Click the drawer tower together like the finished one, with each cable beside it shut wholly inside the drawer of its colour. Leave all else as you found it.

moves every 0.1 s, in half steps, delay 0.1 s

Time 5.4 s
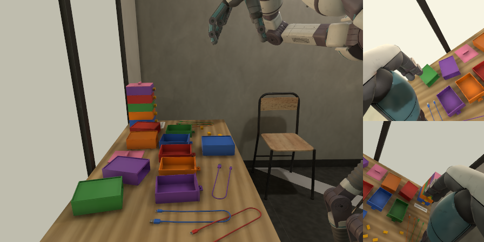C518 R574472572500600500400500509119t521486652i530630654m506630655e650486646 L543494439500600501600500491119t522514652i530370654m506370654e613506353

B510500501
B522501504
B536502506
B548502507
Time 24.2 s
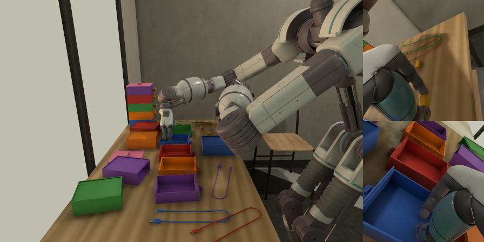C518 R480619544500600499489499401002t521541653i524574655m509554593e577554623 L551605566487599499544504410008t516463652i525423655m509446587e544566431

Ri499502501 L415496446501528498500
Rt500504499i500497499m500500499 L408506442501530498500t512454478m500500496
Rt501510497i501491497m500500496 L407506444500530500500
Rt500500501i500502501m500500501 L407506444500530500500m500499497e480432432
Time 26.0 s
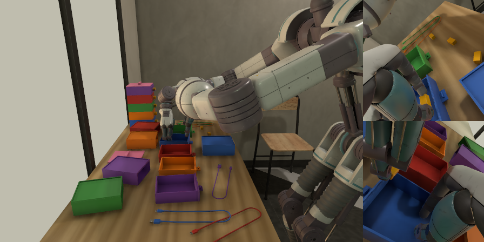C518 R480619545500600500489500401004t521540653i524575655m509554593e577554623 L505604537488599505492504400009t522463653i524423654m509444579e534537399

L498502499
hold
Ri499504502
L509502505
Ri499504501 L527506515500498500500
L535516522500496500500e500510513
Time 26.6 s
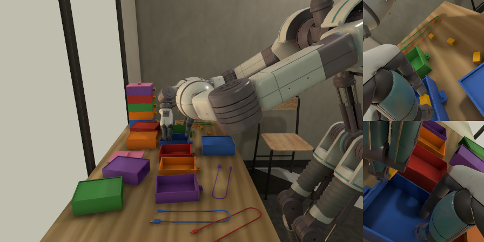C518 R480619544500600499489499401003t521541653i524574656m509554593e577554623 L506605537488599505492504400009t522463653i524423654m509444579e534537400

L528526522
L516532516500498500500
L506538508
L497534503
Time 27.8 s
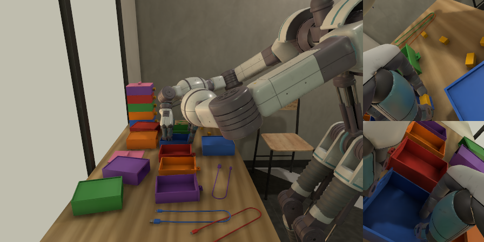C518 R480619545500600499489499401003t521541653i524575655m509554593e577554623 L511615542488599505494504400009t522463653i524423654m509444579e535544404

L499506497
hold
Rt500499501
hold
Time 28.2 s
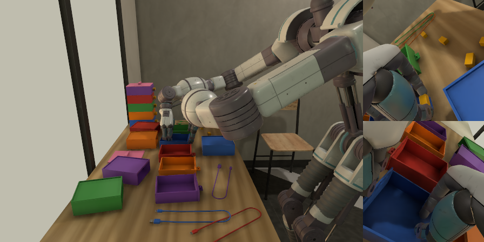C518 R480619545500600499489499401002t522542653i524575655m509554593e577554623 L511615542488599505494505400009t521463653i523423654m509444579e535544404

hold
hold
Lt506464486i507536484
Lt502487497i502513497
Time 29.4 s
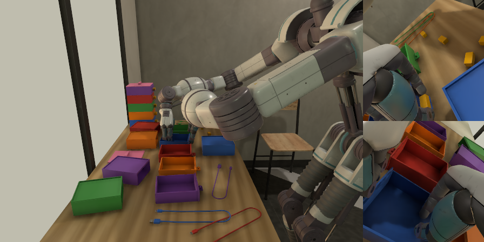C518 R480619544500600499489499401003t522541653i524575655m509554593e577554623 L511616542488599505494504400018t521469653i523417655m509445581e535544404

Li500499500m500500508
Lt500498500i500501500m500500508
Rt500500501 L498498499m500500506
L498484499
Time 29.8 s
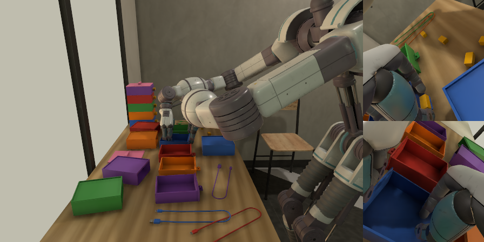C518 R480619544500600499489499401003t521542653i524575655m509554593e577554623 L511615542488599505494504400019t521470653i522414655m509446590e535544404

Ri499504500 L499470497
Rt501500500 L497476482496496505500
L498492468494494511500e501484473
L496504467494494511500
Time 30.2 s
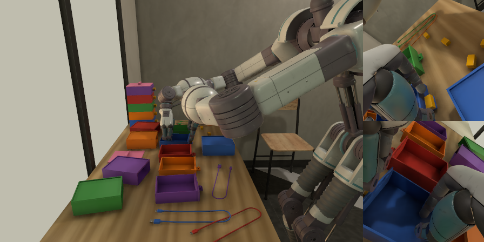C518 R480619545500600499489499401003t521542653i524576655m509554593e577554623 L511611539486599503496503400018t521469653i523415655m509445592e535542402

Ri500502501 L496508475495496509500m500500501
L496508488
hold
Ri499502501
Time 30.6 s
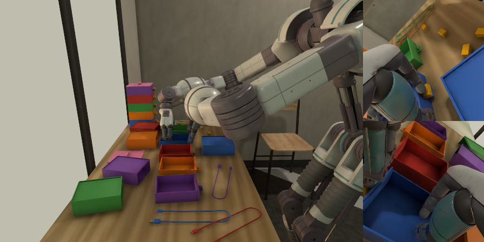C518 R480619544500600500489500401003t521541653i524575655m509554593e576554623 L510612535480598500498500400018t521469653i523415655m509446593e536541398

hold
Rt501500500 L500502500
L500506500
L500512500
Rt499500500 L497516501
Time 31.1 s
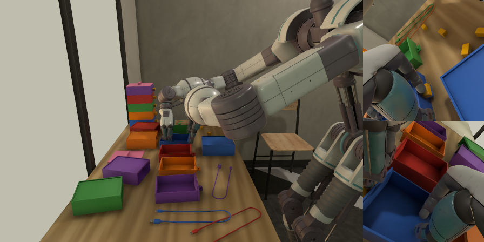C518 R480619544500600499489499401003t522541653i524575655m509554593e577554623 L510613535480598500498500400018t521469653i523415655m509445593e536541398

L498520499
L499526497
L499530497
Li500498501
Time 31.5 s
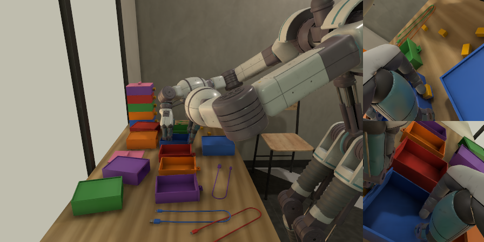C518 R480619544500600499489499401003t521541653i524575655m509554593e577554623 L510613536480598502498502400017t521469653i523417654m509445593e536542398

L499528496i499497501
Li499496501
Li499495502
R500506500t500498500i499504501 L499524496
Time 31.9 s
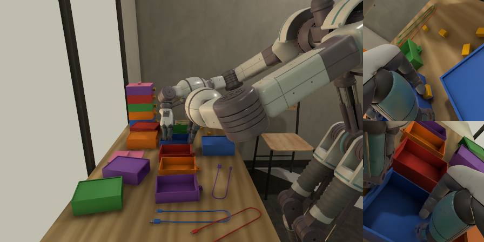C518 R480619544500600499489499401003t521541653i524575655m509554593e577554623 L510613536480598503498503400017t521469653i523417654m509445593e536543398

R500484500e497486508 L499508496492500499500i499495502
R499460502i499505501e496476513 L501488496490500499500t500502500i499492501
R497436508500494500500e493470515 L505462497490500499500t500504500i499490501
R501432515500486500500t500502500i500497499 L509440503i499495500
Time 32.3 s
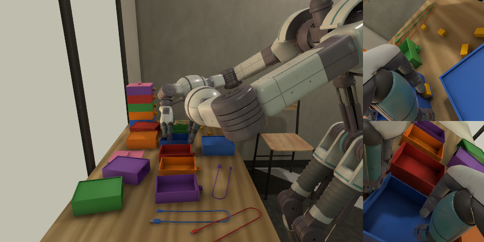C518 R480614545500600500489500401007t521540653i523579656m509554593e576552624 L510612535481598500498499400021t521470653i522411656m509445593e536542398

R503446524500476500500i501496499 L524442516498498499500i500500499
R507470530498468499500i501496499 L534456537499494497500i500503499
R505490535499462497500 L546482564501492496500
R504496539501460498500i500499500 L551502582502488494500i500501500e491528573
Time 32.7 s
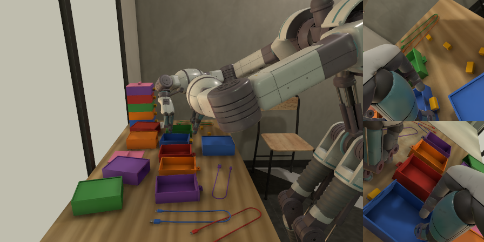C518 R481604550499600499508499400003t521541653i524575655m509554593e574547626 L516600540482598498501498400025t521473653i522410655m509445593e533537401

R504500539501462498500 L558516591502486494500e496538583
R504498537501462498500 L556514592503486497500e501542587
R507496536501460498500 L557514588503486497500e508546585
R507498536501460498500 L553514583504486495500e512542580
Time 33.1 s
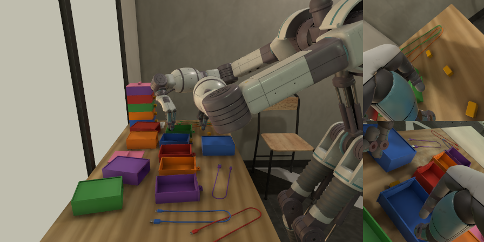C518 R482603558500600499536499407003t521541653i524575655m509554593e570545624 L527603559485599498511499401024t521473653i522410655m509445593e532544417

R504498537500462500500 L544512570503488497500
R504498537500462500500 L532510555503492499500
R504498537503462499500 L520506530503496499500
R505498535503462499500
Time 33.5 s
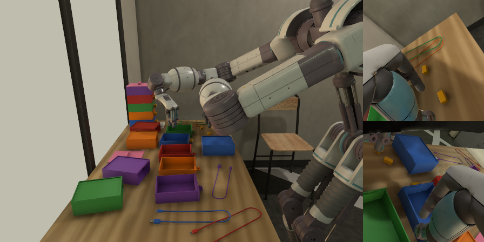C518 R483602566499600498560499420003t521541653i524575655m509554593e567543622 L536605572488599498518501402024t521473653i522410655m509445593e534551432

R505498535503460499500
R505498535503460499500e483480494 L501502498
R504496537500462500500e480462502
R506498540500462500500e480450508
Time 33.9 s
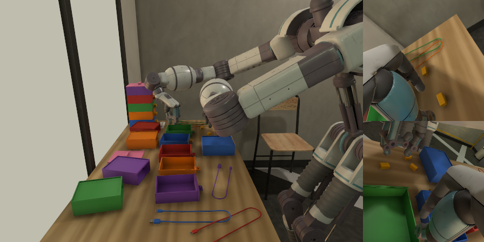C518 R484601573500600499580500440003t521541653i524575655m509554593e563540621 L536605572488599499518501402024t521473653i522410655m509445593e534552433

R506496540500462500500e482450509
R507498536503462499500e484458505
R504496531503468499500e486460504
R503496524500474500500e489464503
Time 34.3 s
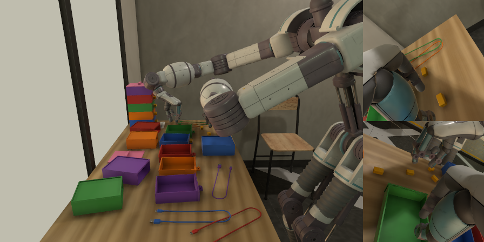C518 R485601581500600499593500464003t521541653i524575655m509554593e560530622 L536605572488599499518501402024t521473653i522410655m509445593e534553433

R501498515500484500500e493478502
R502500507
hold
hold
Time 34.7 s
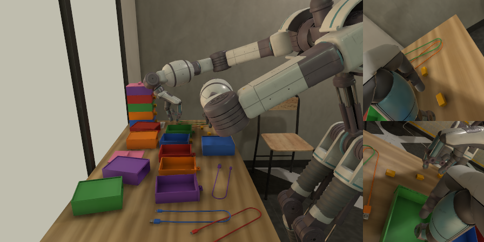C518 R486601584500600499596500474003t521541653i524575655m509554593e559525623 L536605572488599499518501402024t521473653i522410655m509445593e535553433

hold
hold
R499520497 L505520510502500501500
R499542497 L511538518504500501500
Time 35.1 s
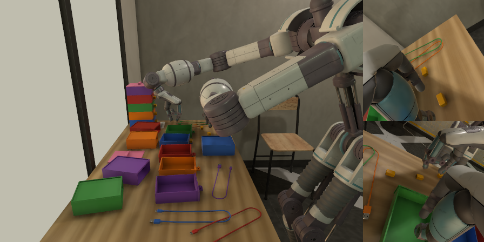C518 R486600584500600499596500473003t521541653i524575655m509554593e559525623 L536605573488599499518501402024t521473653i522410655m509445593e534552433

R499556496501500498500 L513546519
R499554496 L504536512
R499548496502500501500 L504534508502500501500
R501542496 L501532503t500499500i500502500e508514501
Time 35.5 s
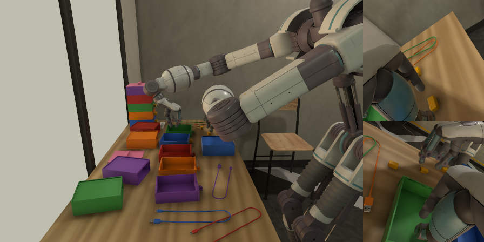C518 R485611583501600500596499473003t521541653i524575655m509554593e558530620 L538614576488599501518503402024t521473653i522410655m509445593e538558435

R499532497e494508492 L502530501t500496500i501506500e507510498
R500524500 L502528501e507510498
R500520500 L500518500t500496500i501506500
R502520501 L500508500t500497500i500505500
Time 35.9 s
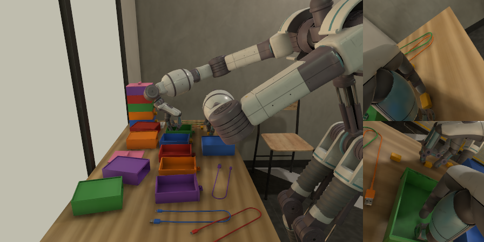C518 R485618583500600500596500473003t521541653i524575655m509554593e557532618 L538620576488599501518504402018t521469653i523416655m509445593e539560436

R500514500 Lt500497500i500505500
Lt500496500i500505500
Lt500496500i500505500
Rt501500500 L498498499t500499500i500501500
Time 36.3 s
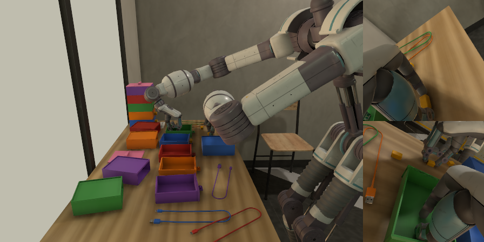C518 R485619583500600500596500473002t521542653i524575655m509554593e557533617 L538620576488599501518504402014t521468653i523421655m509445593e539561436

L497476501t502483495i503517494m500500498
L497450501t504465487i506534485m500501496
L493430502t506452478i509546475
L485428499500502500500m500500496e475458500
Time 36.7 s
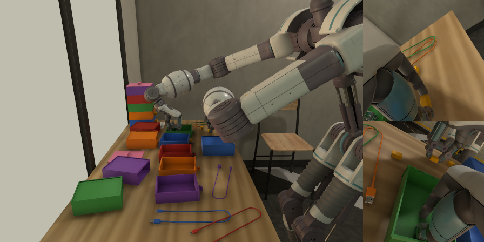C518 R485619583500600500596500473002t521542653i524575655m509554593e557533617 L538613576488599502518504402009t520465652i526423655m509446590e538559436

Rt501499500 L456444500500510500500t509454479i507546475m500500496e470446496
L424466500500516500500m500500496e470444494
L403492501500520500500m500500496e474450496
L399508500501520498500
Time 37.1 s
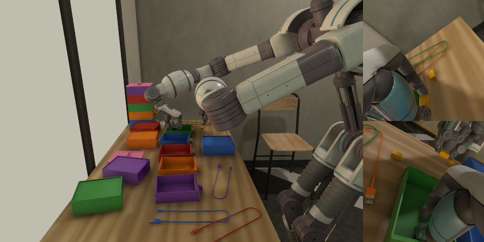C518 R486619583500600500596500473003t522541653i524574655m509554593e557533617 L527603576487599502510504401008t517464652i524423655m509446586e533549435

L411512500501518498500t512454479m500500496
L433508499500514500500
L464504501m500500496
hold
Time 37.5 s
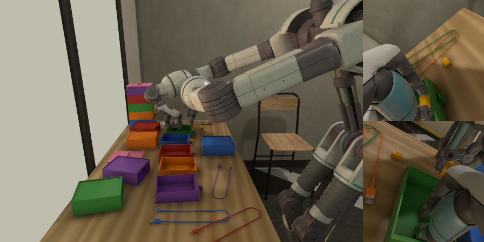C518 R485619583500600500596500473003t522541653i524574655m509554593e557533617 L511605576488599504498503400009t519464652i524423654m509446581e529542436

Ri499501500 Li509545476m500499498
Rt500500501
L501502503
L515506511500494500500
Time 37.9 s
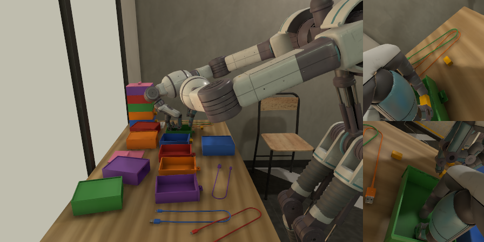C518 R485619583500600500596500473002t522542653i524575655m509554593e557533617 L511605576488599504498504400009t520464652i524423654m509445579e529542436

R500506500 L531510521500488500500
L534520524500488500500
Rt500498500 L521528520500490500500e509518518
L506536513
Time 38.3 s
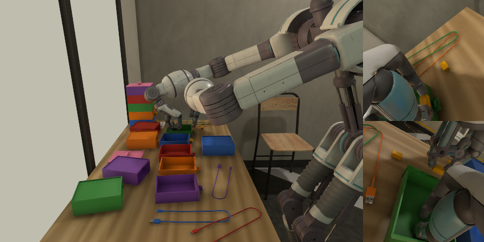C518 R485619583500600501596500473002t522542654i524575655m509554593e557533618 L516608580488599503505504400009t521464652i524423654m509445579e531545439

Rt500498500 L497536508
L495528503
L496516501
L496508501
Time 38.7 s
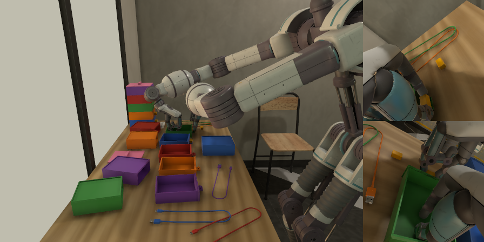C518 R485619583500600501596500473002t522542653i524575655m509554593e557533617 L516614581488599503507504400009t521464652i524423654m509445579e532549441

L496506501
L497504503
L498504506
Rt499498500i500500499 L501506504
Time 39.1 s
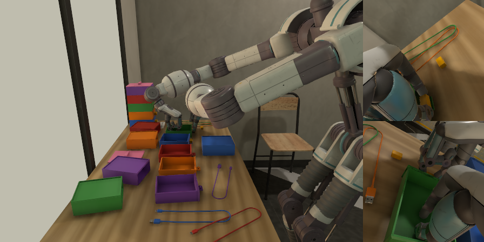C518 R485619583500600501596500473002t522542653i524575655m509554593e557533617 L516615582488599503507504400009t521464652i524423654m509445579e533549441

L504504501
L503504499
Ri500500501 L501504498
Rt499497501 Lt510454479m500499500
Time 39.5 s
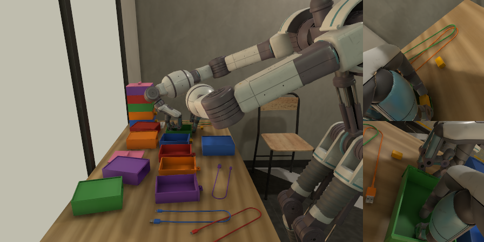C518 R485619583500600501596500473002t522542653i524575654m509554593e557533618 L516616582488599503507504400009t520464652i524423654m509445579e533550442

hold
Rt501506499i501495499m500500499
Rt501514496i502487496m500499496
Rt501513496i502488496
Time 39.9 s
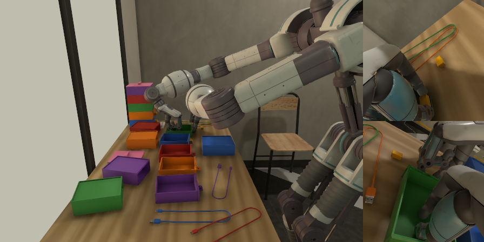C518 R485619583500600500596500473000t522544653i524572654m509554592e557533617 L516616582488599503507504400010t522464653i524423654m509444579e533550442

Rt500505499i500496499m500500496
Rt499491502i498509502m500501503 Lt506464486i507535484
Lt502487497i502513496
Ri499508502m500500504 Lt500501500i500499500
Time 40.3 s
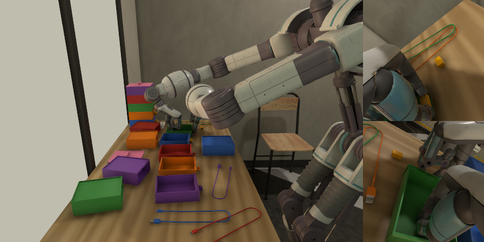C518 R485620583500600500596500473000t522547652i525569653m509554590e557534617 L516616582488599503507504400010t522465653i524423654m509444579e533550442

Rt500494502i499505502
Ri499504501 L498502499
Rt500495501i499505501 Lt501500500i500500499
Lt501502500i500498500
